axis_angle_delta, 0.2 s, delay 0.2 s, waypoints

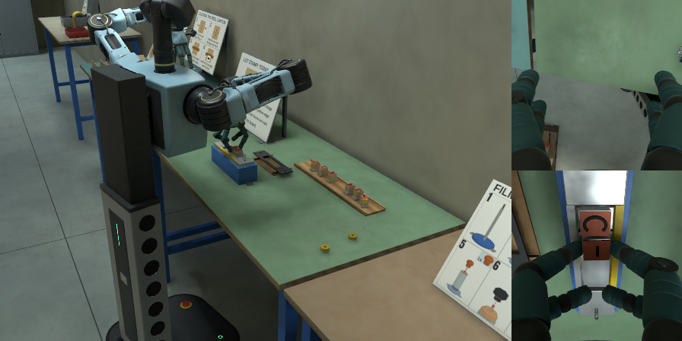R 314 13 98, 0 -1 -100, -98 20 0, 21, tips 19 -19 130, 19 18 132, -19 13 105, -19 -13 105. L 364 439 314, 0 0 -100, 0 -100 0, 112, tips 19 66 131, 19 -66 131, -19 -66 131, -19 66 131. Base. Camera -736 -1400 826, 57 70 -42, 77 -63 0

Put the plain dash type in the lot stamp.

right position: -0.1 -0.2 0.0; rotation: 0.61 0.32 -0.73 0.7; gripper: 0.6; thumb: 0.0 0.0 -0.1; index: 0.0 -0.2 -0.2; middle: 0.0 0.0 0.1; ring: 0.0 0.0 0.1
left position: 0.0 -0.1 0.0; rotation: 0.88 -0.44 -0.15 0.1
base: 0.0 0.0 0.0
